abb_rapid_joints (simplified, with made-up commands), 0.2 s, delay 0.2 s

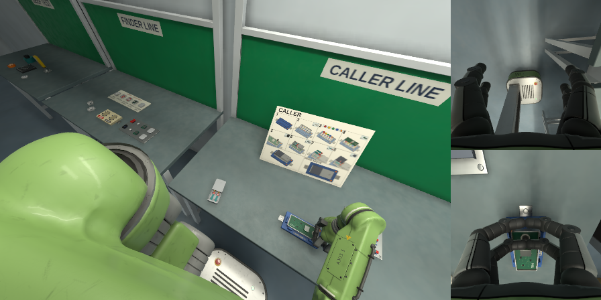R joints 3 -31 57 84 128 139 -56, 399 -209 29, 2 2 -100, -100 0 -2, 0, tips 18 -7 130, 18 6 131, -18 6 125, -18 -6 125. L joints 93 -21 79 52 56 -142 137, 58 597 95, 0 0 -100, 99 -11 0, 126, tips 18 74 147, 18 -74 147, -18 -74 147, -18 74 147. Torso joints 706. Base. Camera 91 43 747, 53 32 -78, 52 -85 0
T_ROB_R: MoveAbsJ [3.3,-31.4,56.9,83.6,128.3,138.7,-55.6], v10, fine, tool0;
T_ROB_R: g_MoveTo 0.0;
T_ROB_R: Set_thumb [18.4,-7.0,130.5];
T_ROB_R: Set_index [18.4,5.7,130.5];
T_ROB_R: Set_middle [-18.4,6.4,125.4];
T_ROB_R: Set_ring [-18.4,-5.9,125.0];
T_ROB_L: MoveAbsJ [92.8,-21.5,79.3,52.1,55.6,-142.2,136.8], v10, fine, tool0;
T_ROB_L: g_MoveTo 126.1;
T_ROB_L: Set_thumb [18.4,74.0,146.6];
T_ROB_L: Set_index [18.4,-74.1,146.5];
T_ROB_L: Set_middle [-18.4,-74.1,146.5];
T_ROB_L: Set_ring [-18.4,74.1,146.5];
Set_torso [706.4];
Set_base [0.0,0.0,0.0];

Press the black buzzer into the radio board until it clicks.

T_ROB_R: MoveAbsJ [2.7,-31.6,57.9,82.5,126.4,139.9,-56.2], v50, fine, tool0;
T_ROB_R: Set_thumb [18.4,-9.7,129.7];
T_ROB_R: Set_index [18.4,7.8,129.5];
T_ROB_R: Set_middle [-18.4,9.2,129.5];
T_ROB_R: Set_ring [-18.4,-9.4,129.6];
T_ROB_L: MoveAbsJ [92.6,-21.7,79.8,52.1,55.8,-142.6,137.2], v10, fine, tool0;
Set_torso [704.9];
Set_base [0.0,0.1,0.0];
